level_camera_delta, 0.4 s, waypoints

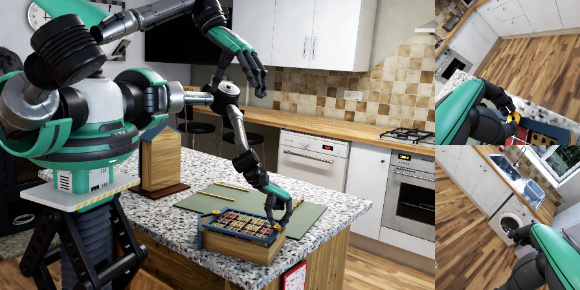R 48 82 899, 0 100 0, 89 0 -46, 96, tips 15 -12 123, 21 106 124, 4 106 125, -13 107 122, -28 104 102. L 205 499 1142, 2 100 1, -97 3 -26, 14, tips 15 -33 124, 24 -61 125, 6 -62 126, -10 -40 66, -22 -39 60. Base. Camera 608, 1 23 97, 100 -5 0

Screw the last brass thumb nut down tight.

R500500500 L501499500498403498501t499500500i500500500m500500500r500499500l500500500 B500500500
